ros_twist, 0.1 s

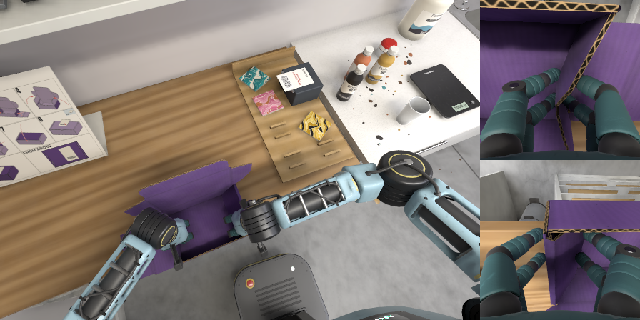R 372 101 940, 20 7 -98, -12 99 5, 46, tips 18 -26 132, 19 36 131, -19 29 131, -19 -27 131. L 382 297 917, 1 0 -100, -11 99 0, 0, tips 19 8 130, 19 -6 130, -19 -6 130, -19 8 130. Base. Camera 276 148 1638, 37 -12 -92, -29 -96 1

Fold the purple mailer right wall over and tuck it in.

right_twist: {linear: {x: 0.002, y: -0.019, z: 0.003}, angular: {x: 0.08, y: -0.02, z: 0.03}}
right_gripper: {position: 0.040}
right_thumb: {thumb_x: 0.000, thumb_y: 0.000, thumb_z: 0.000}
right_index: {index_x: 0.000, index_y: 0.000, index_z: 0.000}
right_middle: {middle_x: 0.000, middle_y: 0.015, middle_z: 0.000}
right_ring: {ring_x: 0.000, ring_y: 0.000, ring_z: 0.000}
left_twist: {linear: {x: 0.000, y: 0.000, z: 0.000}, angular: {x: 0.00, y: 0.00, z: 0.00}}
left_gripper: {position: 0.000}
left_thumb: {thumb_x: 0.000, thumb_y: 0.000, thumb_z: 0.000}
left_index: {index_x: 0.000, index_y: 0.000, index_z: 0.000}
left_middle: {middle_x: 0.000, middle_y: 0.000, middle_z: 0.000}
left_ring: {ring_x: 0.000, ring_y: 0.000, ring_z: 0.000}
cmd_vel: {linear: {x: 0.000, y: 0.000}, angular: {z: 0.00}}
